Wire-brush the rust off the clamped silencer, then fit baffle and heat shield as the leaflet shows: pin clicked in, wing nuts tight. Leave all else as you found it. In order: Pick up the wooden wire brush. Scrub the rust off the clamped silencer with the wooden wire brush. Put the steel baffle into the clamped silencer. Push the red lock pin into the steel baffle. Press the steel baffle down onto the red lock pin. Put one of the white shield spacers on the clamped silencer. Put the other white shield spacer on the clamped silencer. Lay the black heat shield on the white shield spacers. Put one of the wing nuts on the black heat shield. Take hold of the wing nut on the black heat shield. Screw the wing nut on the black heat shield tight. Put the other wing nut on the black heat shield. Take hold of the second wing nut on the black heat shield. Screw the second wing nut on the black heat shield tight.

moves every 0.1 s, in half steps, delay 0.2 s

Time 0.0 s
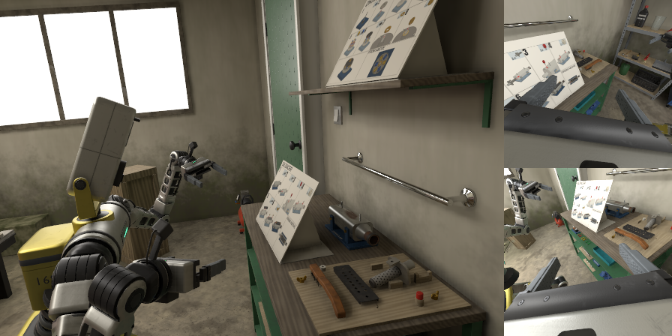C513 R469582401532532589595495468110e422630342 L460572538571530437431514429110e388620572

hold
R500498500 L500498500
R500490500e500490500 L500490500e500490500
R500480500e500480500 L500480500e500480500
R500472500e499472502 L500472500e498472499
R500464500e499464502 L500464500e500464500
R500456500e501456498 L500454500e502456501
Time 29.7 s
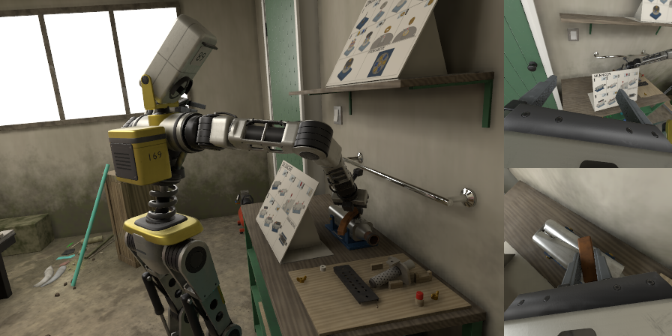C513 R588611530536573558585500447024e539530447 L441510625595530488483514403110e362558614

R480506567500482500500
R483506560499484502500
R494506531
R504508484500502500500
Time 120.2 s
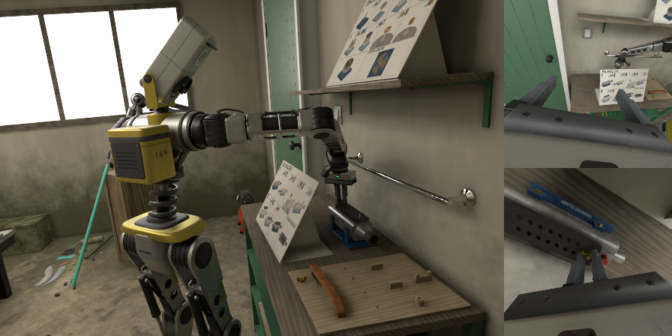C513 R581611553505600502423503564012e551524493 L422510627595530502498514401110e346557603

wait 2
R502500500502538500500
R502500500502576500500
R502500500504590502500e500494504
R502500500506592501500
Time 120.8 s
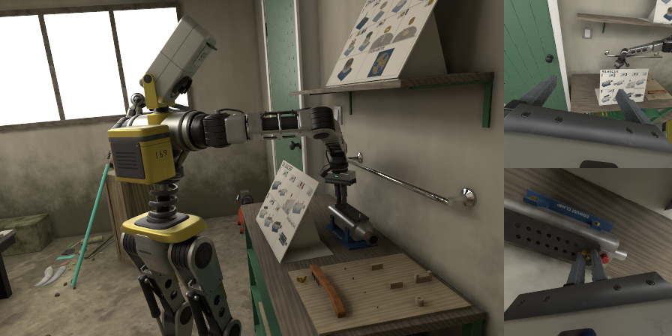C513 R581611553505600501443502582012e551524493 L422510627595530502498514401110e346557603

R502500500506592499500
R502500500504592500500
R502500500504592502500
R502500500506590501500
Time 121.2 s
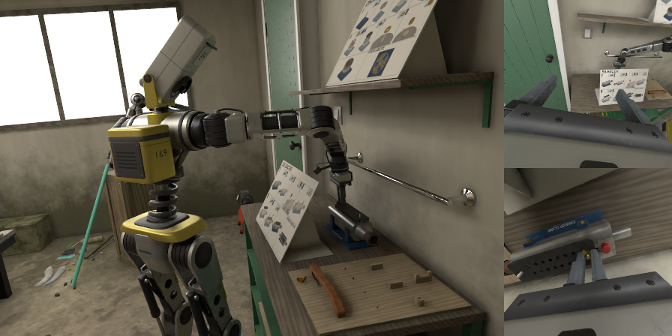C513 R581610553505600501506499600013e551523493 L422510627595530502498514401110e346557603

R502500500504570500500e500492502 Le500500502
R502500500502548500500
R502500500502538500500
R502500500504538500500
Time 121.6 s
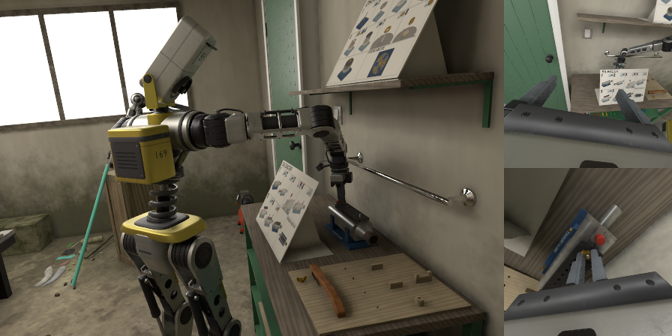C513 R581610553505600501549497587013e551523494 L422510627595530502498514401110e346557603

R500500500500494500500
hold
hold
hold
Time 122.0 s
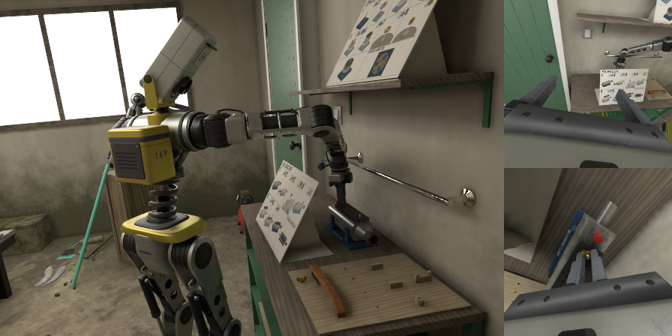C513 R581610553505600501554497584013e551523494 L422510627595530502498514401110e346557603

hold
R500500500502536500500
R500500500504572500500
R500500500504588502500
R500500500500478500500
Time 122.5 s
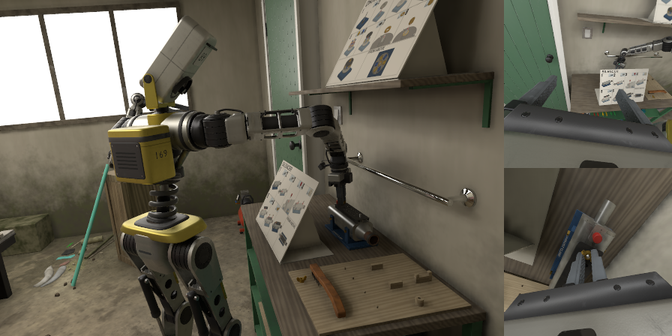C513 R581610553505600500572496569016e551523494 L422510627595530502498514401110e346557603

hold
hold
R500500500500504500500
hold
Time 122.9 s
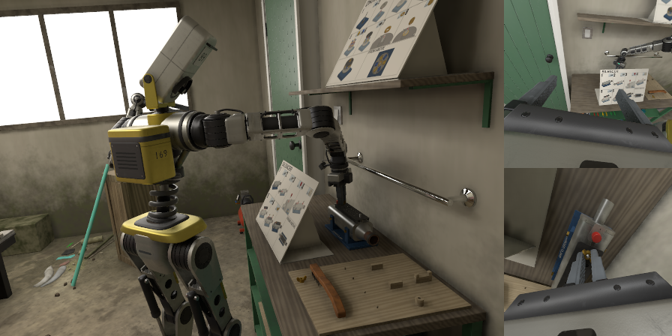C513 R581610553505600501564496577012e551523493 L422510627595530502498514401110e346557603

R500500500500502500518
hold
hold
hold
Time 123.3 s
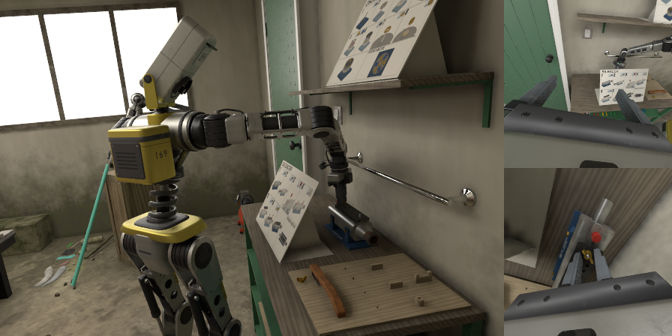C513 R581611553505600501565496576030e551523494 L422510627595530502498514401110e346557603

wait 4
R500500502
hold
hold
hold
R500498500500500500470
hold
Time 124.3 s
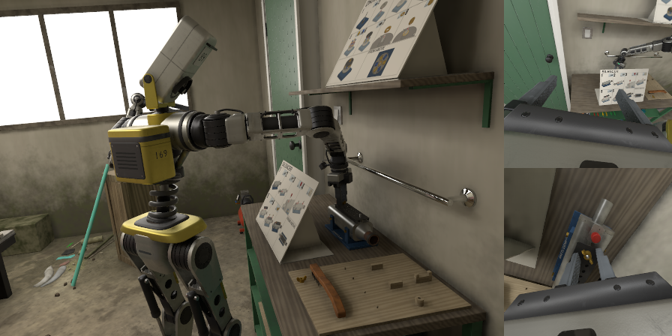C513 R581610553505600501565496575030e551523494 L422510627595530502498514401110e346557603

hold
hold
R500500502500508500500
R500500502502532500500
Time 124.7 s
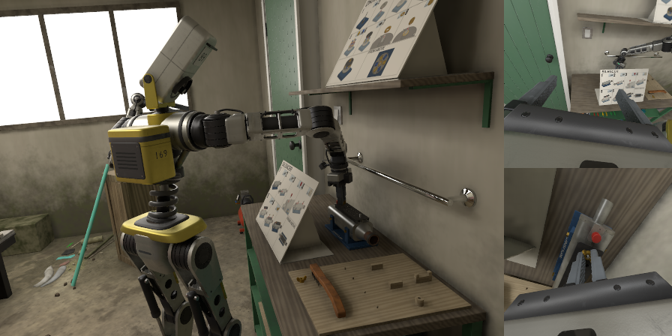C513 R581610553505600500565497575012e551523494 L422510627595530502498514401110e346557603

R500500502504554500500
R500500502504566500500e502494502
R500500502504564500500
R502500502504542500500
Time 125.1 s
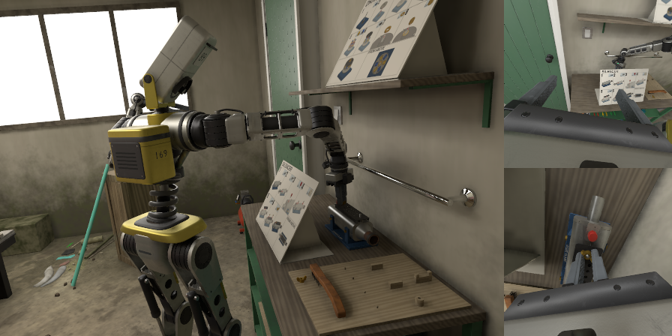C513 R581610553505600500582496558017e551523494 L422510627595530502498514401110e346557603

hold
hold
R500500502502508500529
hold
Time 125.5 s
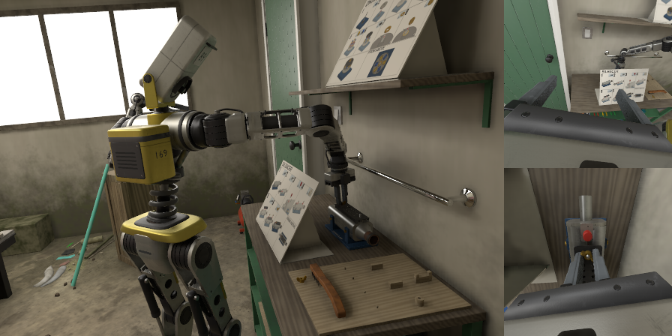C513 R581610553505600500592495539019e551523494 L422510627595530502498514401110e346557603

hold
hold
hold
R500500498
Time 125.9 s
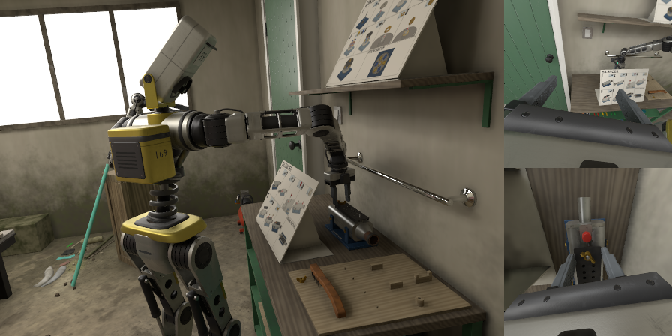C513 R581610553505600500593495536048e551523494 L422510627595530502498514401110e346557603

hold
hold
R504500483500496500500
R507498465500492502500
R499496454506486503500
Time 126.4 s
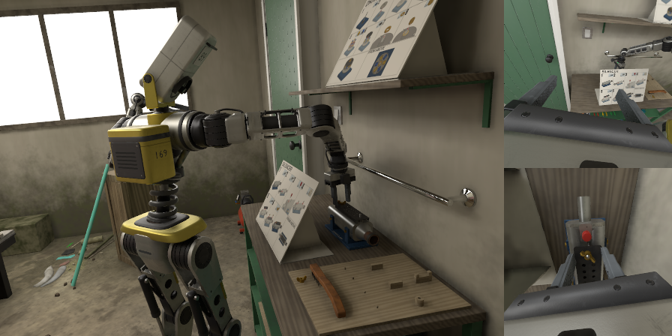C513 R581610552505600500593495537048e551523493 L422510627595530502498514401110e346557603

R489492449513480507500
R481486446517474510500
R474480442521472514483
R472478440522470516500
